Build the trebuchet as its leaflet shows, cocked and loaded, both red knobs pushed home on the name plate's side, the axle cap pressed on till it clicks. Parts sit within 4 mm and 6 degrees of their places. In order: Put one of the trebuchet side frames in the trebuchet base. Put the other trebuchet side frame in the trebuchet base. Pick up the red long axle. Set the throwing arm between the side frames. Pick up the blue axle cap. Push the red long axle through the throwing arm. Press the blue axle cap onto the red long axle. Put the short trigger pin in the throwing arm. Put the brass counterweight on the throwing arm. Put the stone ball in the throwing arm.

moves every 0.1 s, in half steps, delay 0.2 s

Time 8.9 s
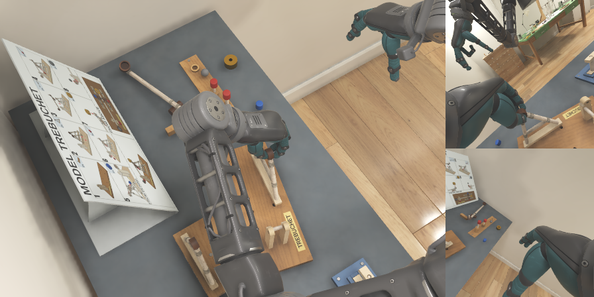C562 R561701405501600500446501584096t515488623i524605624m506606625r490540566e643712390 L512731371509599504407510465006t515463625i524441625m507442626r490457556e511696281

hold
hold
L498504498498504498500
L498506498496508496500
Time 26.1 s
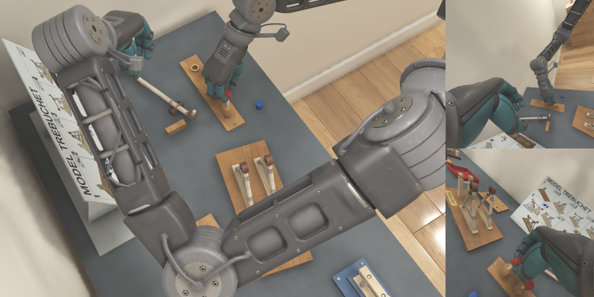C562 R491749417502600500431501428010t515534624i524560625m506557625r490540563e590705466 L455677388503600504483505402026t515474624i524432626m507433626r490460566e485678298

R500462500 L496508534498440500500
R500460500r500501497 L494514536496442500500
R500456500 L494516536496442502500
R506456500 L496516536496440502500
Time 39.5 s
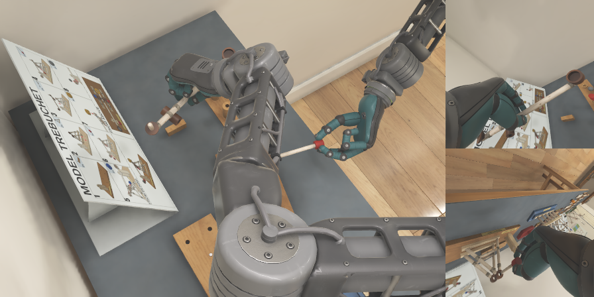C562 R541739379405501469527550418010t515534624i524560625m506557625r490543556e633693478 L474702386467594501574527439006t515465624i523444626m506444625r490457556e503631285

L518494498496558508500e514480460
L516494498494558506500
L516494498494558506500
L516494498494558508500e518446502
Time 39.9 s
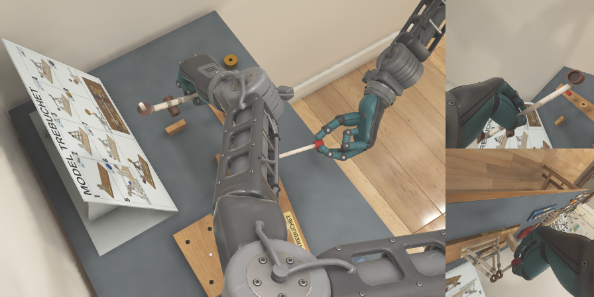C562 R541739379405501469527550418010t516533624i524560625m506557625r490543556e633693478 L477701386463592512540527412006t515465624i523444626m506444625r490457556e506628275

L516496498494558508500e522422528
L516496500494556508500
L514496496496550506500
Rt500510497 L516498492496546504500e514460532
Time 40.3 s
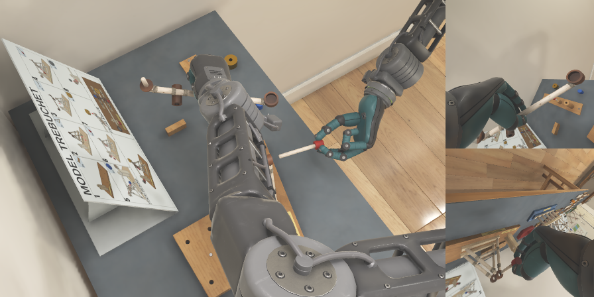C562 R541739379405501469527550418010t516533624i524560625m506557625r490543556e633693478 L481700386465591522497523403006t515465624i523444626m506444625r490457556e510617275

L520504486496546506500e504490510
L528516474494552506500e496508494
L538526460494556508500e494518482
L548536446492558508500e494524470
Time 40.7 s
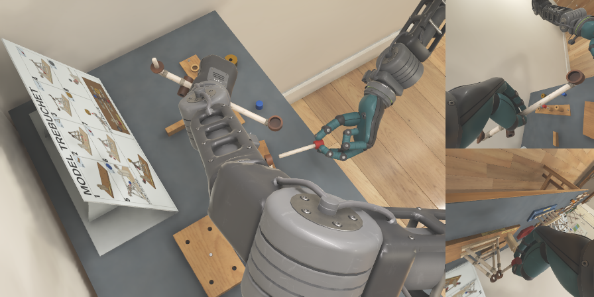C562 R541739379405501469527550418010t516533624i524560625m506557625r490543556e633693478 L485700385470590532462519410006t515465624i523444626m506444625r490457556e513607281

L556544438494556508500e494532466
L558548432494554506500e494532462
L556550430494550506500e496532462
L554550434494546506500e496532468
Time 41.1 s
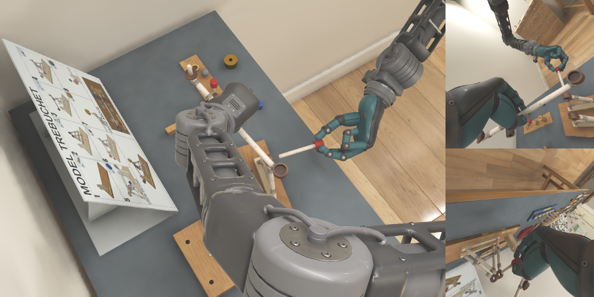C562 R541739379405501469527550418010t516533624i524560625m506557625r490543556e633693478 L495707374478590538427511432006t515465624i523444626m506444625r490457556e511613275

L548552444496540506500e494538474
L536558458498530504500e490548480
L520558474498520502500e488554486
L510548488e490548490
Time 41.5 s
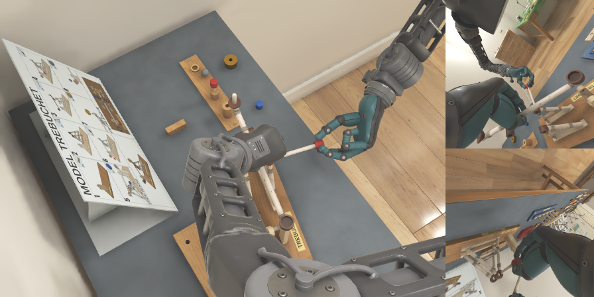C562 R541739379405501469527550418010t516533624i524560625m506557625r490543556e633693478 L506718360487591540408505461006t515465624i523444626m506444625r490457556e510620268

L502530498e494534492
Rt499510497
hold
L500500502
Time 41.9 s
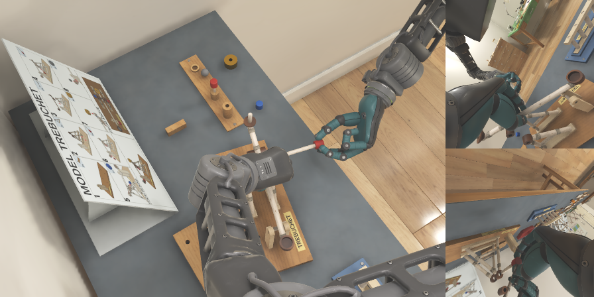C562 R541739379405501469527550418010t516533624i524560625m506557625r490543556e633693478 L509728357490591540405504469006t515465624i523444626m506444625r490457556e508630265

hold
L500500500
hold
R498500500 L500504498498500500500
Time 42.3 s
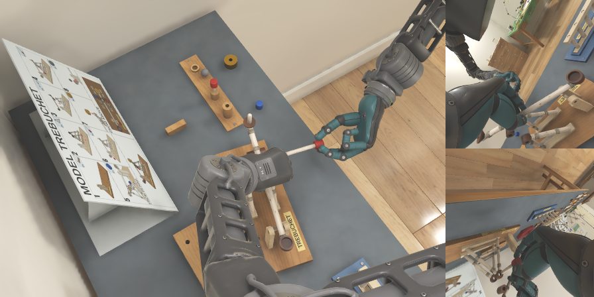C562 R541739379405501469527550418010t515533624i524560625m506557625r490543556e633693478 L509729357490591540405504469006t515465624i523444626m506444625r490457556e508630266

R496500500500496500500 L500514498496500498500
R492500498500492500500 L500522500496500498500e494520506
R490500500500492500500 L500524500e494526504
R492500498500492502500 L500524498498500500500e496526498
R492500498500492502500 L500524498e496524500
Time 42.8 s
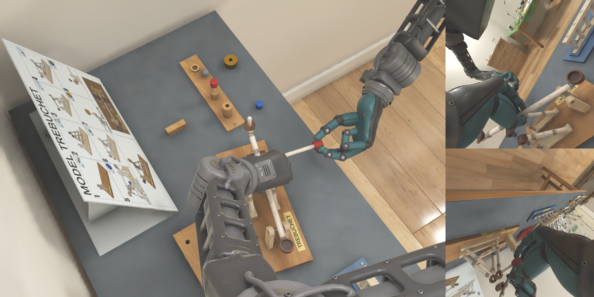C562 R540739378406501466530550418010t515533624i524560625m506557625r490543556e630692479 L509731357491592538405504469006t515465624i523444626m506444625r490457556e508632267

R492500498500494500500 L500522500e496526502
R492500500500494500500 L500516500e498518500
R496502500 L500512500e500514496
hold
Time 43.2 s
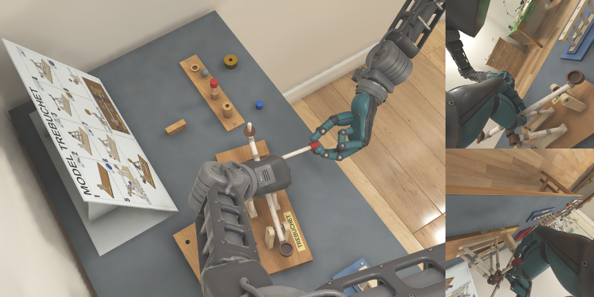C562 R538739378408500462533550420010t515533624i524560625m506557625r490543556e626689480 L509736356491592538405504469006t515465624i523444626m506444625r490457556e507637266

hold
Li499507497m500504499
hold
hold
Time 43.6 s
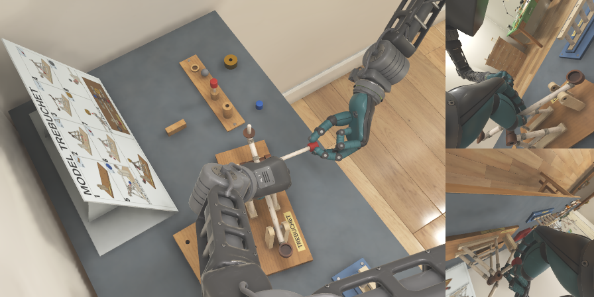C562 R538739378408500460535550420010t515533624i524560625m506557625r490543556e624689481 L509738356491592538405503469006t515465624i523444626m506444625r490457556e507639266

R500500500500502500500 L502500500500500498500
R500500500500504500500 L502502500502500496500e502514490
R502498498500506500500 Le502516490
R502500498500508500500
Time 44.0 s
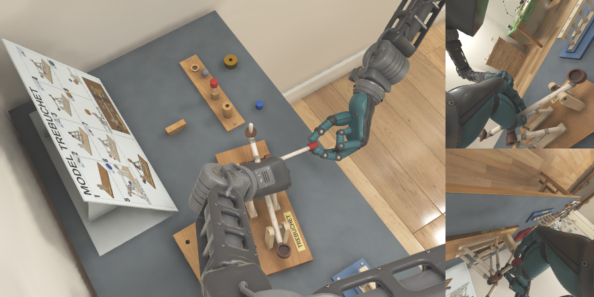C562 R538740378408500461534550420010t515533624i524560625m506557625r490543556e624689481 L509738356491592538405504469006t515465624i524445625m507443626r490457556e507639266

R500500498500508500500
R500500500500506500500
R500500500500506500500
hold
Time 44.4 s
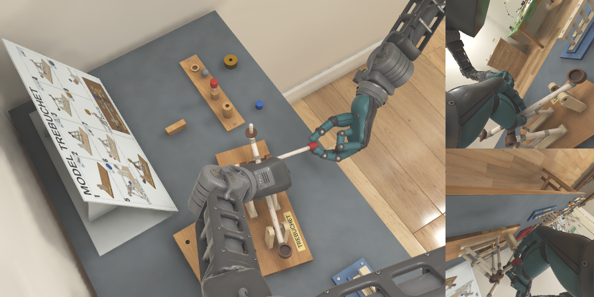C562 R538739378406500465530550419010t515533624i524560625m506557625r490543556e628692479 L510738356493592538405505469006t515465624i524445625m507443626r490457556e507641265

R500500498500502500500 Lt502489497m499505497
R500498500500502500500
hold
R500500500
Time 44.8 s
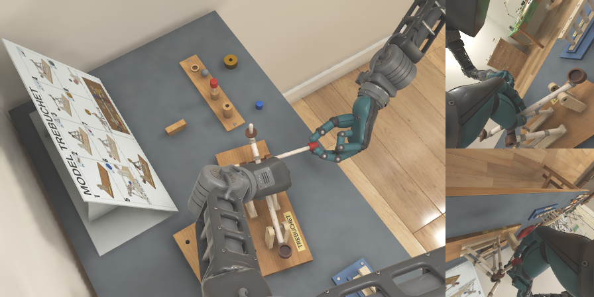C562 R538739378405500468528550418010t515533624i524560625m506557625r490543556e629693478 L510738356493592538405505469006t515465624i524445625m506443626r490457556e507641265

hold
hold
R494502498 L500500500500500502500
R488502494 L500498500500498504500e504506490
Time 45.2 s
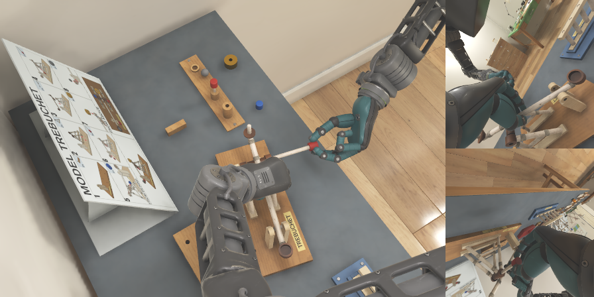C562 R538739378405500468528550418010t515533624i524560625m506557625r490543556e630693478 L509738356493592538405505469006t515466624i524445625m506444625r490457556e507641265

R482502492 Le504510488
R482500494 L500500500502498502500
R480500496 L500500502502498504500e504508490
R480500494 Le504510490
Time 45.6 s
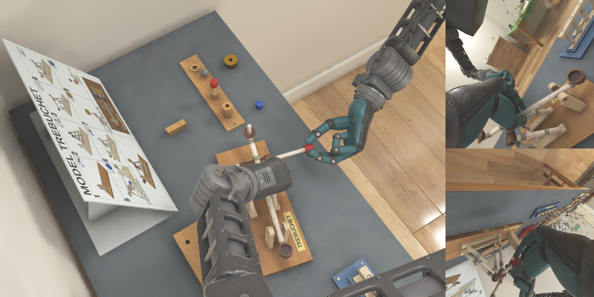C562 R535740376405500468528550418010t515533624i524560625m506557625r490543556e627694477 L509738356490592538405504468006t515466624i524445625m506444625r490457556e507642263

R484500494
R486500496
R492500498
hold
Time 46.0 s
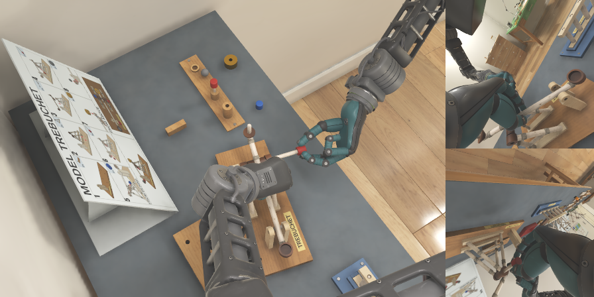C562 R531740375405500468528550418010t515533624i524560625m506557625r490543556e623695476 L509738357489591539406502467006t515466624i524445625m506444625r490457556e508644262

hold
R500500500
hold
hold
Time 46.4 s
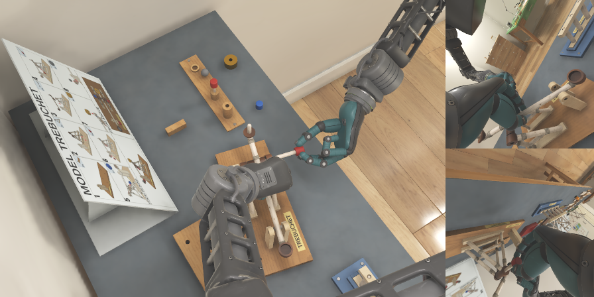C562 R531740375405500468528550418010t515533624i524560625m506557625r490543556e622695476 L509738357489591539406502467006t515466624i524445625m506444625r490457556e508644262

hold
hold
R498500500
R488500496
R478500492
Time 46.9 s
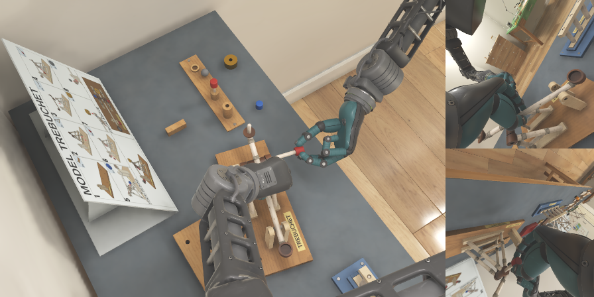C562 R531740375405500468528550418010t515533624i524560625m506557625r490543556e622695476 L509738357489591539406502467006t515466624i524445625m506444625r490457556e508644262

R474500490
R476500492500500498500
R478500494
R478500494
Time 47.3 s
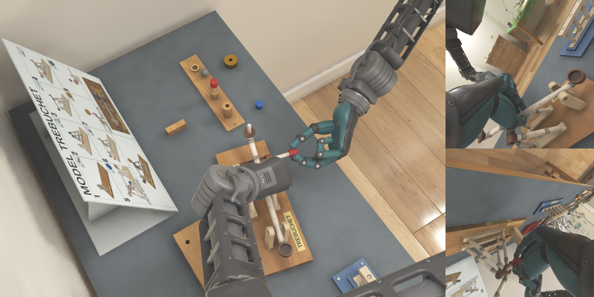C562 R527740374405500468527550418010t515533624i524560625m506557625r490543556e618696475 L509738357489591539406502467006t515466624i524445625m506444625r490457556e508644262

R478500492
R476500492
R478500494
R484500496
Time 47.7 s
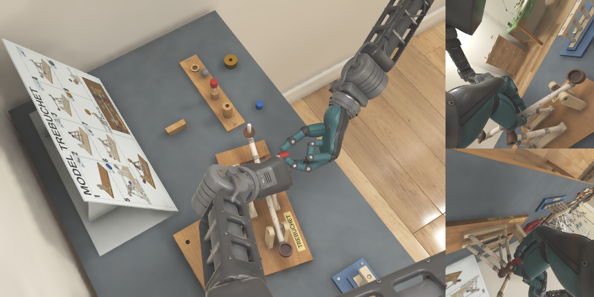C562 R522740372405501468528549418010t515533624i524560625m506557625r490543556e613696474 L509738357489591539406502467006t515466624i524445625m506444625r490457556e508644262

R494500498
hold
R500500500
hold
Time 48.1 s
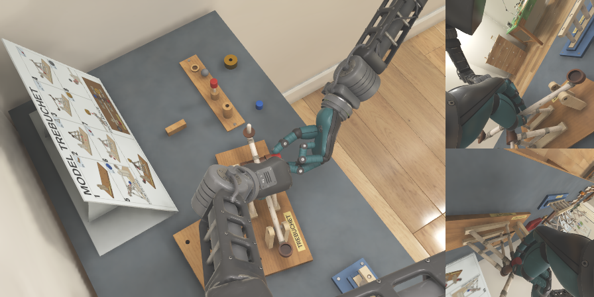C562 R519740371405501468528549418010t515533624i524560625m506557625r490543556e609696473 L509738357489591539406502467006t515466624i524445625m506444625r490457556e508644262

hold
hold
hold
hold
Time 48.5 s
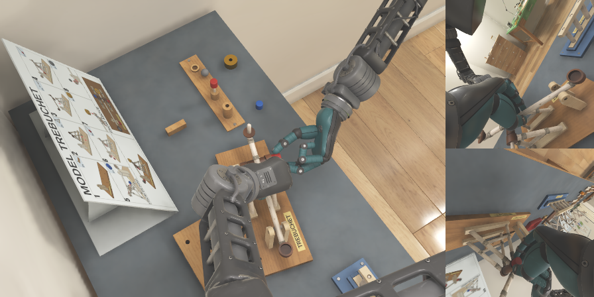C562 R519740371405501468528549418010t515533624i524560625m506557625r490543556e609696473 L509738357489591539406502467006t515466624i524445625m506444625r490457556e508644262

L500500500500500502500t501494498i499503499m500502499
L500500500500502502500t501500500i500501500m500501500e502508494
L500498500500500500500t500502500i500498500m500498500e504510488
L500496496t500504500i500496500m500496500e506512486
L502482492t500510500i500488500m500488500r500501502
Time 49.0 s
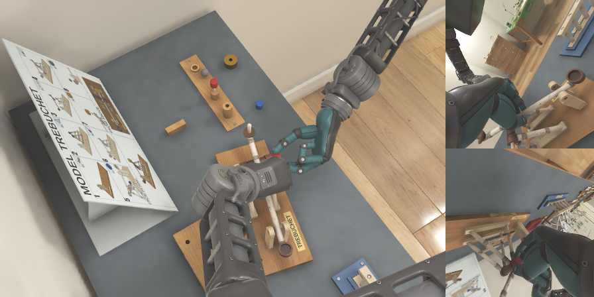C562 R519740371405501468528549418010t515533624i524560625m506557625r490543556e609696473 L509738357488591539405501468008t515467624i524444626m506443626r490457556e508644261

L504468488t500512500i500485500m500486500r500501505e514494470
Rt501510497 L506448486502496500500t500508500i500489500m500490500r500501506e522490458
L506438488504490498500t500503500r500501505
L506422502508480498500r500501505
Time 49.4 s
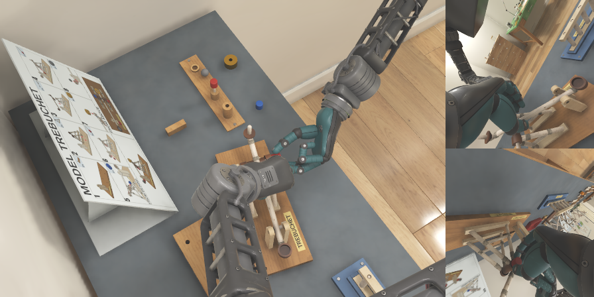C562 R519739372405501468528549418010t515533624i524560625m506557625r490543556e609696473 L510733355488591539406502467031t515477625i524431626m506431625r490458559e510645257

L504410520512468498500r500501504
L504414538516458496500
L502426548518452492500
R500500500 L502448554520448490500r500500501
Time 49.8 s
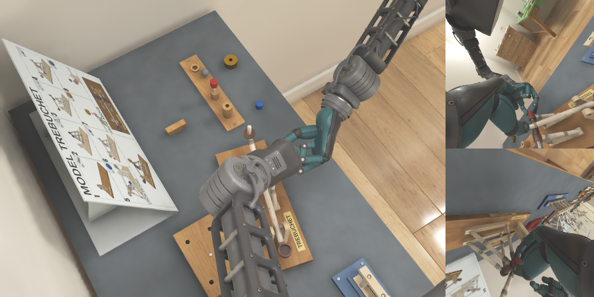C562 R519740371405501468528549418010t515533624i524560625m506557625r490543556e610696473 L511716357481589542413506450034t515478625i524429626m506429625r490460565e516641248

L502468554520446488500
L504488554518446486500
L504500554518448484500e474406580
L500508552520448484500e470412600
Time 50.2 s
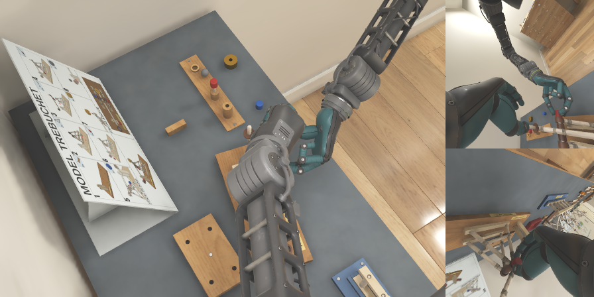C562 R519740371405501468528549418010t515533624i524560625m506557625r490543556e609696473 L511706368471584545440520423034t515478625i524429626m506429625r490460566e518636246

L496516548518446484500e470454596
L496520548514446484500e466504580
L500524548512446484500e462544562
L500522550512446482500e462566554
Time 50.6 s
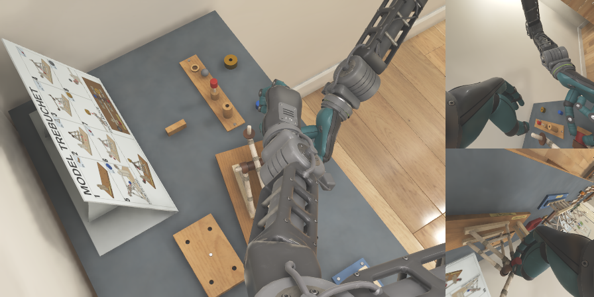C562 R519740371405501468528549418010t515533624i524560625m506557625r490543556e609696473 L511707379464582544476537410034t515478625i524429626m506429625r490460566e512620265

L500522550510448480500e466582550
L500520550508448478500e472590552
L500518550506448476500e480580568
L498518550506448476500e486554584
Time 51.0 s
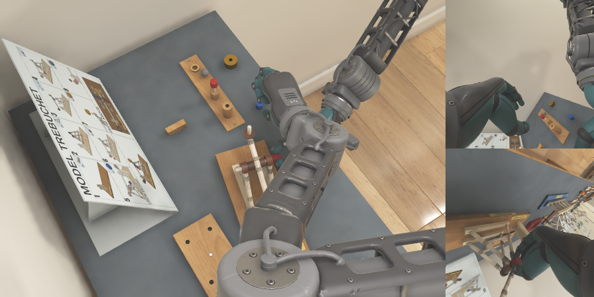C562 R519740371405501468528549418010t515533624i524560625m506557625r490543556e609696473 L510711390461585536517545413034t515478625i524429626m506429625r490460566e504632277

L498516550506448476500
L498516550506448476500
L498520548504450476500
L498528548502450476500e512546588
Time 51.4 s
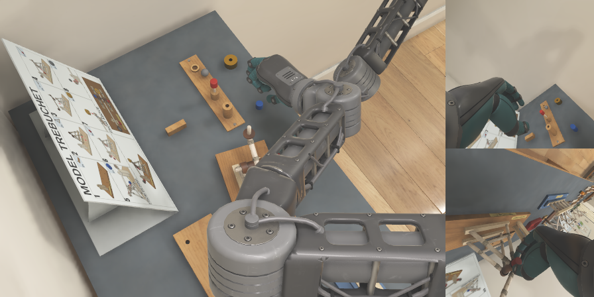C562 R519740371405501468528549418010t515533624i524560625m506557625r490543556e609696473 L510715400465590525557542429034t515478625i524429626m506429625r490460566e501645293

L498538548502450476500e518550586
L496554550498450476500e524556582
L496570548494452476500e532562580
L496584546492454476500e540564578
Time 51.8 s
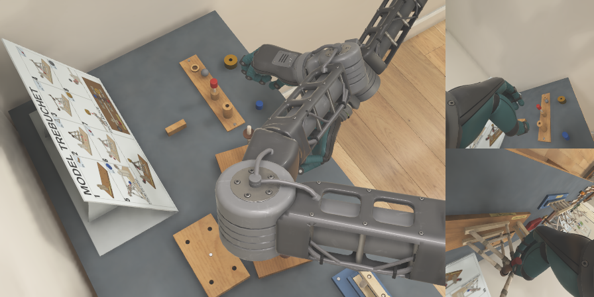C562 R519740371405501468528549418010t515533624i524560625m506557625r490543556e609696473 L509723410475596516585529457034t515478625i524429626m506429625r490460566e503656311

L496594544492456476500e548566574
L496596540492460478500e556578564
L496596534494466480500e564592548
L496590522496476486500e562590528
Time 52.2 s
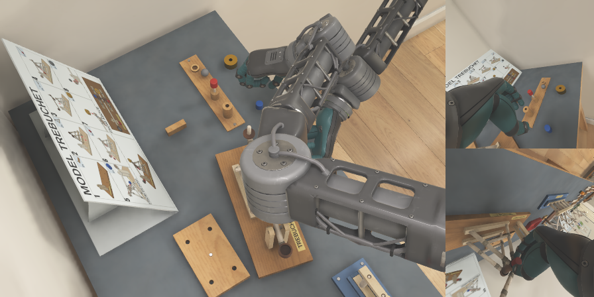C562 R519740371405501468528549418010t515533624i524560625m506557625r490543556e609696473 L509741419490599504599510488034t515478625i524429626m506429625r490460566e512669328

L496578510498488494500e554574514
L496556504500496500500e540556504
L496536500e526538498
L498518500e512520496
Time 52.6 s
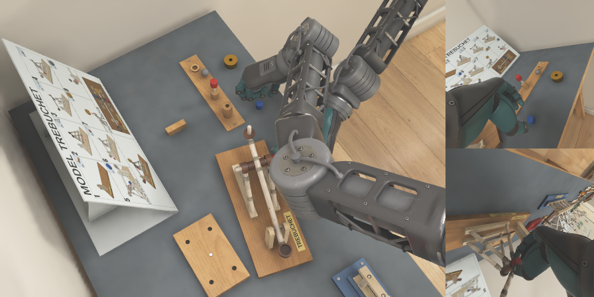C562 R519740371405501468528549418010t515533624i524560625m506557625r490543556e609696473 L509759423499600500600501503034t515478625i524429626m506429625r490460566e524687336

hold
L498500500500500500500
hold
hold
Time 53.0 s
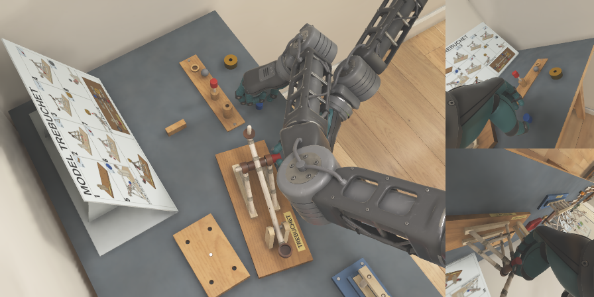C562 R519740371405501468528549418010t515533624i524560625m506557625r490543556e609696473 L508763423499600500600501503034t515478625i524429626m506429625r490460566e528692335

hold
L504510500t500497500i500502500m500502500
L506520500t501492499i500504499m500504499r500500498e514518500
L506526500t500497500i500502500m500501500r500501500e518522500
L502524500t500494499i500503499m500503499r500500499e516518500
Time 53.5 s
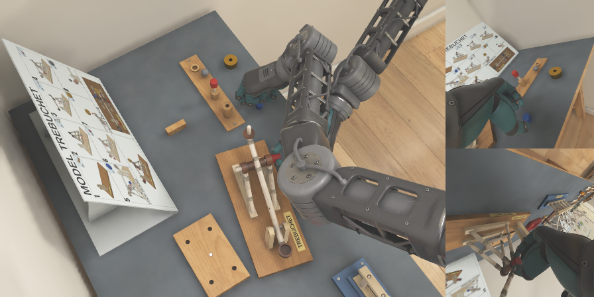C562 R519740371405501468528549418010t515533624i524560625m506557625r490543556e609696473 L509764423499600500600501503032t515477625i524430626m506430625r490460566e528693335

L500516500t500499500i500501500m500501500r500500501e512512500
L500510500t500501500
L500506500
hold
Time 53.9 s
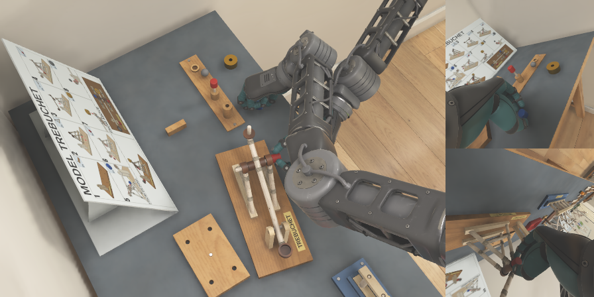C562 R519740371405501468528549418010t515533624i524560625m506557625r490543556e609696473 L509768423499600500600501503024t515472624i524433625m506432625r490460565e532696335

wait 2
Lt500496500i500504500m500504500
hold
Lt500496500m500504500
Lt500496500i500504500m500504500
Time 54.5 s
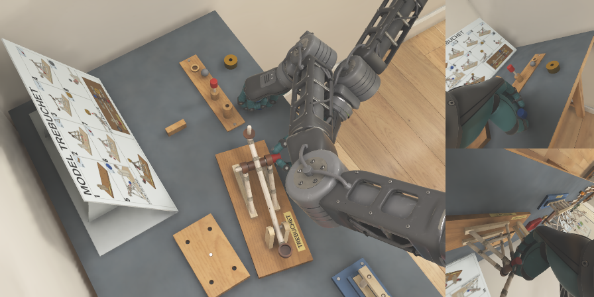C562 R519740371405501468528549418010t515533624i524560625m506557625r490543556e609696473 L509769423499600500600501503025t515473624i524433625m506433625r490460566e532697335

Li500504500m500504500
Lt500497500i500504500m500504500
Lt500496500i500504500m500504500
Lt500501500i500502500m500504500
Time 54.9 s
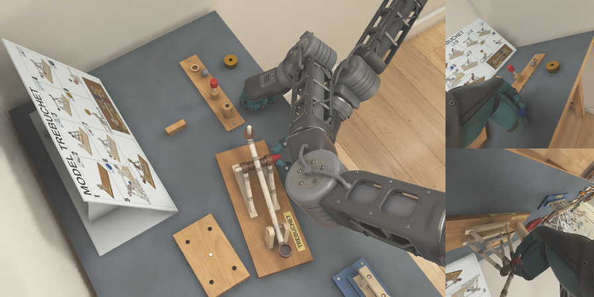C562 R519740371405501468528549418010t515533624i524560625m506557625r490543556e609696473 L509769423499600500600501503014t515468624i524438625m506439625r490460566e532697335

Lt500498500i500501500m500501500
Lt500494498i499502499m500502499r500500499
Lt501488497i499503499m500502498r500500497
Lt500491497
L500490500i499504499m500504499r500500497
L500474500i499505499m500504499r500500497
